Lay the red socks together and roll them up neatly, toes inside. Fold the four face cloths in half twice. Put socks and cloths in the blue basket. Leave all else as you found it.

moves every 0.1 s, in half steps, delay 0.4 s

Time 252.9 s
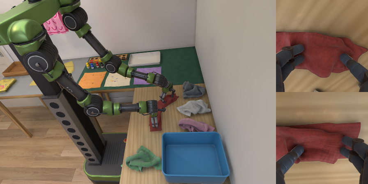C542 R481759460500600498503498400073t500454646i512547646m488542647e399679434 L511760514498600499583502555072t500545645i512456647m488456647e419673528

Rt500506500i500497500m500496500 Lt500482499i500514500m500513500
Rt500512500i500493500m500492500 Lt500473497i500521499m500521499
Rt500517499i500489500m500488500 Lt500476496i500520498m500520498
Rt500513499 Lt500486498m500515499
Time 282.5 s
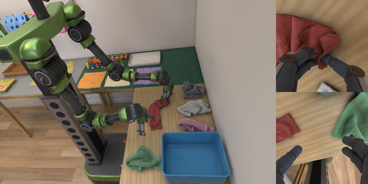C542 R467724422500600500474500403078t500452646i512547647m488547647e386702426 L508755508484598487576521561000t500507643i512491645m488491645e421692529

L482480487524502468500
L480482486524502468500
L480486486524502468500
L478492487524500468500
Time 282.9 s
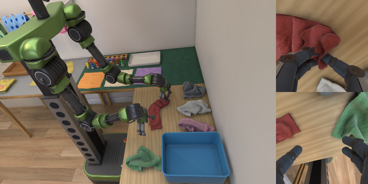C542 R468724422500600500475500403078t500452646i512547647m488547647e386702426 L506752507501600501578499562000t500507643i512491645m488491645e412696528

L474498485526500467500
L473500483526500467500
L471504482526500467500
L469506481526500467500
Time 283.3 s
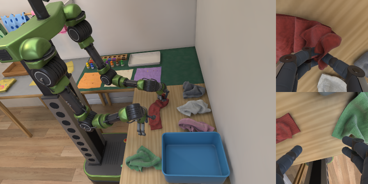C542 R468724422500600500475500403078t500452646i512547647m488547647e386702426 L504749505521597515576474559000t500507643i512491645m488491645e404699527

L471508482526500467500
L474510482526500467500
L477510484522500472500
L479512485519502477500
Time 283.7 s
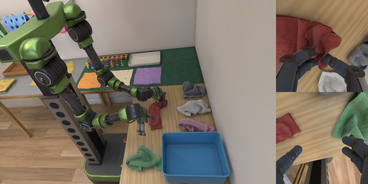C542 R468724422500600500475500403078t500452646i512547647m488547647e386702426 L500749502539587530569451554000t500507643i512491645m488492645e397700527

L481512489515502479500
L482516490515500479500
L486518493514500480500
L489518492514500483500
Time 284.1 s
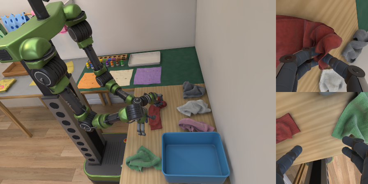C542 R468724422500600500475500403078t500452646i512547647m488547647e386702426 L496750499554573542558432545000t500507643i512492645m488492645e394701526

L492512497511500488500
hold
L497502500
hold
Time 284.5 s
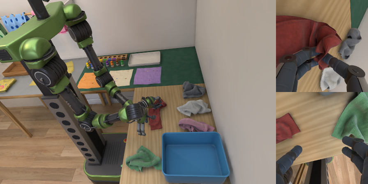C542 R468724422500600500475500403078t500452646i512547647m488547647e386702426 L493753497563562548549421538000t500507643i512492645m488492645e395700523

hold
hold
hold
hold
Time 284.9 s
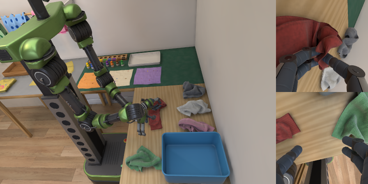C542 R468724422500600500475500403078t500452646i512547647m488547647e386702426 L493754497565557550545418535000t500507643i512492645m488492645e396699521

L497498500t500493497i500505498m500505498
L494498498t500503500i500496500m500496500
L492498497499500502500t500518502i500483502m500483502
L492496497498498503500t500526502i500476502m500476502
L494492498495498504500t500523501m500479501
L494490498494498505500t500513500m500488500
L494490498495498507500t500505500i500494500
L494490498495498507500m500497500
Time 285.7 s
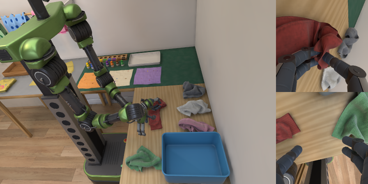C542 R468724422500600500474500403078t500452646i512547647m488547647e386702426 L492754496565558550546418535007t500511644i512487645m488487645e396699521

L493492495
L493494495494500505500m500499500
L493494495490498510500
L494496498487498515500
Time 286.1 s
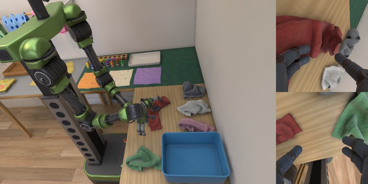C542 R468724422500600500475500403078t500452646i512547647m488547647e386702426 L491753496562561549548421538048t500534645i512468647m488468647e395700521

L494496498485498519500i500501500
L494498498484498520500
L492498497482498522500
L492500497484496520500
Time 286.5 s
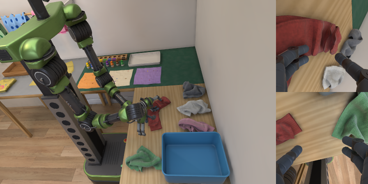C542 R468724422500600500475500403078t500452646i512547647m488547647e386702426 L491752495559565547551424541050t500534645i512467647m488467646e394700522

L493500495484496520500
L493502495482498519500
L493502495481498521500
L491504496482498522500
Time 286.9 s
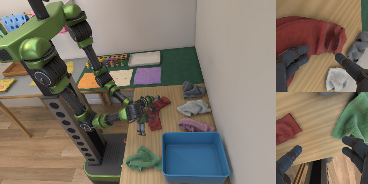C542 R468724422500600500475500403078t500452646i512547647m488547647e386702426 L489752494550576541559435548050t500534645i512467647m488467646e394700524

L492504494484498520500
L492504494485498519500
L494502498488498514500
L496500499
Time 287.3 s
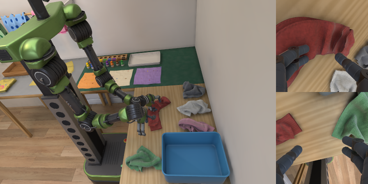C542 R468724422500600500475500403078t500452646i512547647m488547647e386702426 L488753493540586533565448556050t500534645i512467647m488467646e394701525

hold
hold
hold
L503490502497500505500
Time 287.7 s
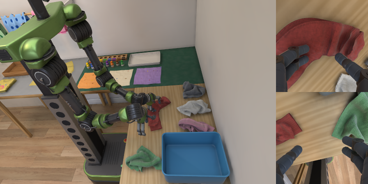C542 R468724422500600500475500403078t500452646i512547647m488547647e386702426 L487754492529592525569461561050t500534645i512467647m488467646e395700525

L508480506492502509500m500501500
L511472508488502514500
L512472511487502515500
L512474514487502515500
L514478515487504515500t500499500i500501500
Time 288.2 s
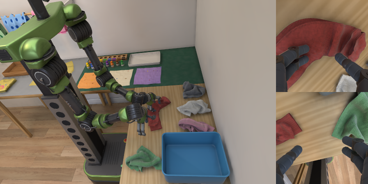C542 R468724422500600500475500403078t500452646i512547647m488547647e386702426 L487754492527593524570463561050t500534645i512467647m488467646e395700525

L516482516487504515500
L517488517487504515500
L521492519486502517500t500499500m500501500
L524496524484504520500i500501500
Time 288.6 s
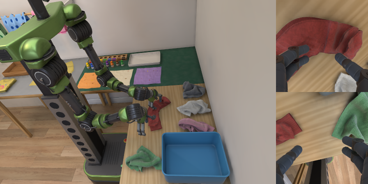C542 R468724422500600500475500403078t500452646i512547647m488547647e386702426 L489750493519597517573474563050t500534645i512467647m488467647e397700526

L529498532481504523500t500496499i500504499m500503499
L533500537481504523500t500499500i500501500m500501500
L535500541481504523500t500496500i500503500m500503500
L535502544481504523500t500500501i500501500m500500501
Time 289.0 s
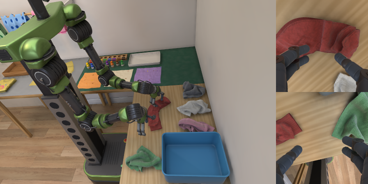C542 R468724422500600500474500403078t500452646i512547647m488547647e386702426 L492747496510599509577487563048t500533645i512468647m488468647e400699527

L537502545481504523500i500500499m500501500
L535504544481502523500i500499500
L533504540481502523500i500499500
L528504537481504523500t500499499
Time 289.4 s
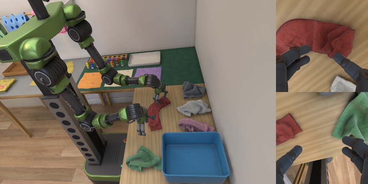C542 R468724422500600500474500403078t500452646i512547647m488547647e386702426 L497748501496600497579505562044t500531645i512470647m488469646e407698528

L522504528481504523500i500501500m500501500
L515506520482504522500t500499500
L508508513486502517500
L504510508492502511500
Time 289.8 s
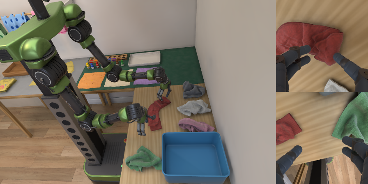C542 R468724422500600500474500403078t500452646i512547647m488547647e386702426 L503749509481597486578524559044t500531646i512470646m488470646e417694530

L500514503495500507500
L500518503497500505500
L500522503497500505500
L500522503497500505500t500499500
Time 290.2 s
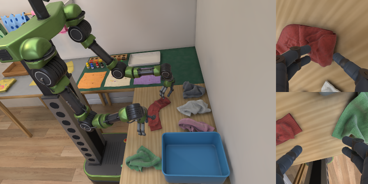C542 R468724422500600500474500403078t500452646i512547647m488547647e386702426 L507750512468592477575540553042t500530645i512471646m488471646e426689532

L499520502497500505500i500501500m500501500
L500518500495500504500
L500514500495500504500
L499510502497500505500
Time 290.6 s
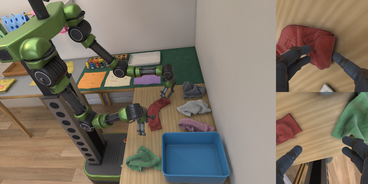C542 R467724422500600500475500403078t500452646i512547647m488547647e386702426 L507753513464590474573544552042t500530646i512471646m488471646e429688532

L499506502498500503500
hold
Lt500501500
Lt500502500
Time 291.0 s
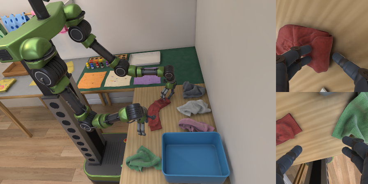C542 R468724422500600500475500403078t500452646i512547647m488547647e386702426 L507756513461588472572548551040t500529646i512472646m488472646e432686532

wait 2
L494500498t500499500i500501500m500501500
L491502496501500498500t500495499i500504499m500504499
L489502495502500497500t500491498i500507499m500507499
L489502495503500495500t500492498
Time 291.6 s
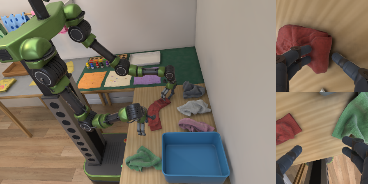C542 R468724422500600500475500403078t500452646i512547647m488547647e386702426 L507757513460587471571550550039t500528645i512472646m488472646e433685533

L490502493t500491498i500508499m500508499
L489502495t500491497i500508498m500508498
L492502494t500492498i500508498m500508498
L492502494t500494499i500506499m500506499
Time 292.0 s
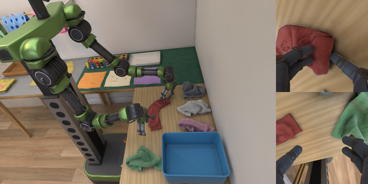C542 R468724422500600500474500403078t500452646i512547647m488547647e386702426 L506758512461588472571548551029t500522644i512476646m488476646e431686532

L492504494t500496500i500505500m500505500
L491504496t500496500i500504500m500504500
Lt500496499i500504499m500504499
L494502498t500496499i500504499m500504499
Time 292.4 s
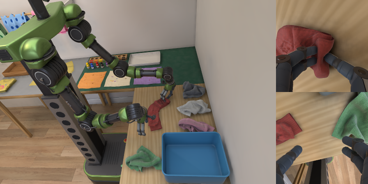C542 R468724422500600500474500403078t500452646i512547647m488547647e386702426 L505758511462588473572547551011t500512641i512485644m488485644e429688532

Lt500496499i500504499m500504499
hold
Li500504499m500504499
Lt500496499
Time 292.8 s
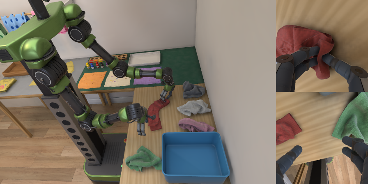C542 R468724422500600500475500403078t500452646i512547647m488547647e386702426 L504759510462588473572547551002t500508641i512489644m488489644e428688532

hold
Li500504499m500504499
Li500505499m500505499
Lt500495499
hold
Li500505498m500505498
Lt500494498i500506498m500506498
hold
L497492500506500492500
L496484499513498482500i500507498m500507498
L492478497517498475500
L492474497519498472500
L492474497519498472500t500493497
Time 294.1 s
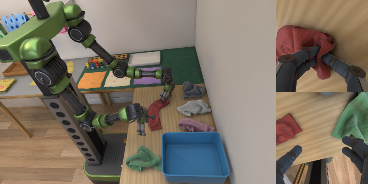C542 R468724422500600500474500403078t500452646i512547647m488547647e386702426 L504759510462588473572547551000t500507643i512490645m488490645e428688532

L493476495519498472500i500507497
L492478494521498473500
L489478492522498472500m500507498
L484478491523498470500
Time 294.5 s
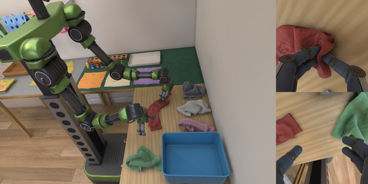C542 R468724422500600500474500403078t500452646i512547647m488547647e386702426 L503756510473594480576533555000t500508643i512490645m488491645e421692531

L482476490523498470500t500492497
L479478488523498470500
L478480487521500470500
L476486486521500470500i500507497m500507497
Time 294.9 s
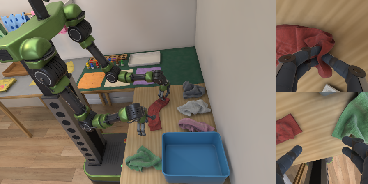C542 R468724422500600500475500403078t500452646i512547647m488547647e386702426 L503753509490599492580513559000t500508643i512490645m488491645e412696530

L477488484522498469500
L474494482523498470500
L471500482524498468500t500491496
L469506481526498467500
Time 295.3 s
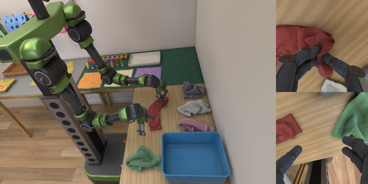C542 R467724422500600500475500403078t500452646i512547647m488547647e386702426 L500749508508599506579490560000t500508644i512491645m488491646e403699529

L468510480526498467500
L469510478526498467500
L469512478526498467500
L472514481523498470500
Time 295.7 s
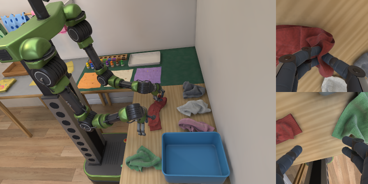C542 R468724422500600500475500403078t500452646i512547647m488547647e386702426 L496747505526594520575467558000t500508644i512491645m488492645e395701530

L477514484520498475500i500507498
L480516486518498478500
L481520489516498480500
L482524490516498480500
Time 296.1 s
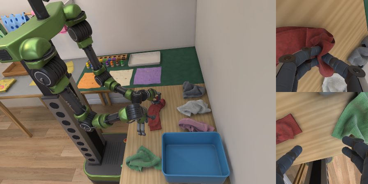C542 R468724422500600500475500403078t500452646i512547647m488547647e386702426 L491749502544583535565444552000t500508644i512491645m488492645e391702529

L484526491516498480500i500507497
L489518495513500485500
hold
L497502500
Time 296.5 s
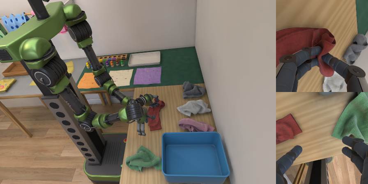C542 R468724422500600500475500403078t500452646i512547647m488547647e386702426 L488752499555571544555430545000t500508644i512491645m488492645e391701527

hold
hold
hold
L496502499495500504500
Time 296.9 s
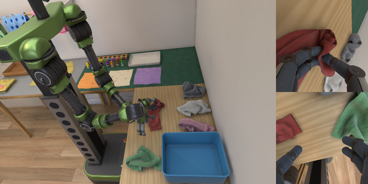C542 R468724422500600500475500403078t500452646i512547647m488547647e386702426 L486755498561562550548421539000t500508644i512491645m488492645e393701524

L494504498493500507500t500497498i500501499m500501499
L492506497492500509500t500513501i500487501m500487501
L491504496492500511500t500526502i500476502m500476502
L491502496488498514500t500528502i500476501m500475501
L492498494485498519500t500518501i500480501m500480501
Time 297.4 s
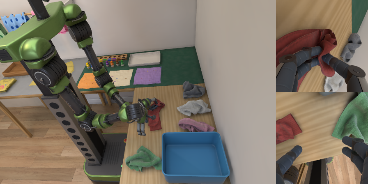C542 R468724422500600500474500403078t500452646i512547647m488547647e386702426 L486755498561562550548422539000t500508644i512491645m488492645e393701524

L491502496484498520500i500482500m500483500
L491504496484498520500i500483500m500484500
L489504495484498520500i500483500m500485500
L489504495484498520500i500484501m500486501
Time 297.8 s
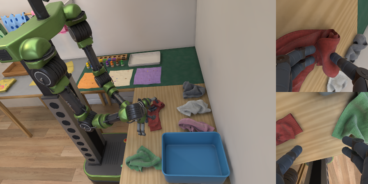C542 R467724422500600500475500403078t500452646i512547647m488547647e386702426 L485756497556569546553427544035t500529646i512477646m488477646e392701525

L489506495484500520500i500485502m500487501
L489506495485500519500i500486502m500488501
L487506494486500517500i500486502
L486504493487498515500
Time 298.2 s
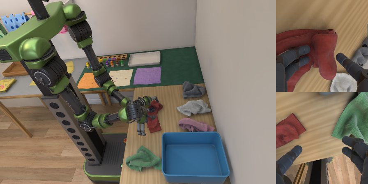C542 R467724422500600500475500403078t500452646i512547647m488547647e386702426 L484756495547579539560439552051t500536646i512468645m488468645e391701526

L485504494489498516500m500492501
L487504494489498516500i500489501m500494501
L487502494487500515500m500496501
L489502495487500515500i500492501m500498501
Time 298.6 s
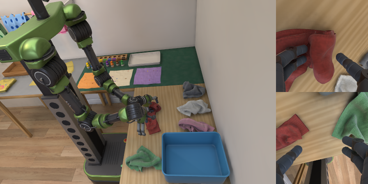C542 R467724422500600500475500403078t500452646i512547647m488547647e386702426 L482756494538587531566451557056t500536646i512464646m488462646e391701528

L491502496487498515500i500495501m500500501
L494502498487498515500i500497500m500502500
Li500499500m500504500
Li500501500m500505499
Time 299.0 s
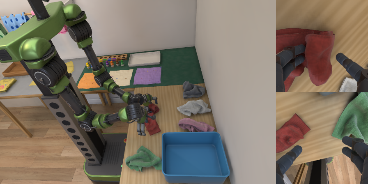C542 R468724422500600500474500403078t500452646i512547647m488547647e386702426 L480756492529593525570462561061t500536646i512459647m488458647e391702528

L499498502499500502500i500502500m500505499
Li500503500
Li500504500
Li500505500m500501500
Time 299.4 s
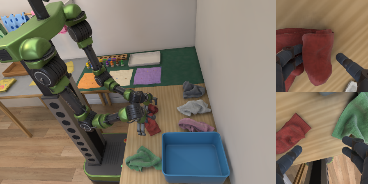C542 R468724422500600500474500403078t500452646i512547647m488547647e386702426 L479756491520596518572473564061t500536646i512457647m488459647e391701528

Lm500501500
Li500503499
hold
hold
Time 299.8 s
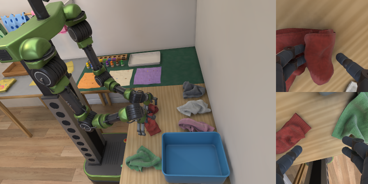C542 R467724422500600500474500403078t500452646i512547647m488547647e386702426 L479756491519597517572474564058t500536646i512460647m488463646e392701528

hold
hold
hold
L496496499496502502500t500502500i500499500m500499500
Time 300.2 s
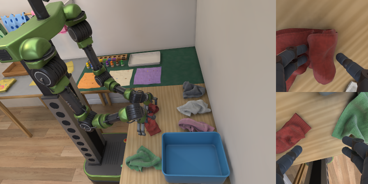C542 R468724422500600500475500403078t500452646i512547647m488547647e386702426 L479756491519597517572474564055t500536646i512464647m488464646e392701528

L492490497493502507500t500504500i500497500m500497500
L492486497492502509500
L492484497490502510500t500504500i500496500m500496500
L494482498490502510500t500503500m500497500
L496480499490502510500t500502500
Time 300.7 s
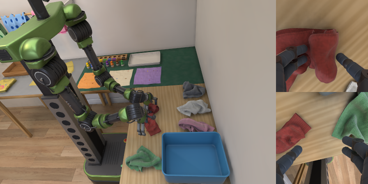C542 R468724422500600500475500403078t500452646i512547647m488547647e386702426 L479756491519597516573475564056t500537646i512464646m488464646e392701528

L499478502487502515500
L502476504484502520500
L504472505480502525500
L505472506479502527500t500499500m500501500
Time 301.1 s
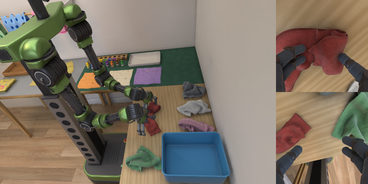C542 R468724422500600500475500403078t500452646i512547647m488547647e386702426 L478753490513599510575483564064t500541646i512460646m488460646e391702529

L505474506477502526500
L507480507477502526500t500497500i500503500m500503500
L509488511477502526500t500496499
L514496515479504527500t500497500i500503500m500503500
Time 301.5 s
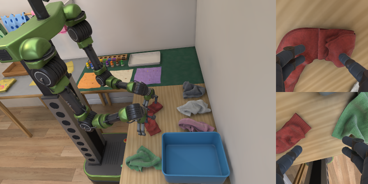C542 R468724422500600500475500403078t500452646i512547647m488547647e386702426 L478749491501600500577499564065t500542646i512460646m488460646e394701529

L518502520479504527500t500498500
L521506526479504527500t500494500i500505500m500505500
L524506529479504527500t500495500m500505500
L522506528479504527500t500495500i500505500m500505500
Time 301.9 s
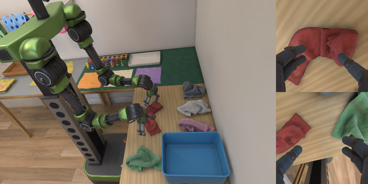C542 R468724422500600500474500403078t500452646i512547647m488547647e386702426 L479746492485598487576520562060t500539645i512462646m488462646e399700529

L518508523479504527500t500496500i500505500m500505500
L515508517480504525500i500502500m500502500
L508510510485504519500t500493498i500505499m500505499
L501512506490502510500t500498500i500501500m500501500
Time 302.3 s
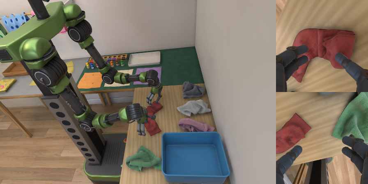C542 R468724422500600500474500403078t500452646i512547647m488547647e386702426 L483747495468592475572540556050t500534645i512466646m488466647e406698530

L497514500497500505500t500501500i500501500m500501500
L494516498498500503500t500503501
L494518498
L494520498498500503500t500500501
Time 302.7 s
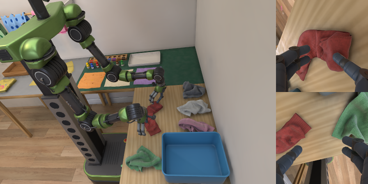C542 R468724422500600500474500403078t500452646i512547647m488547647e386702426 L485749498455583467567556549041t500528645i512470646m488471646e414695531

L494520498
L495518497498500503500
L495516497
L495514497498500503500t500501499
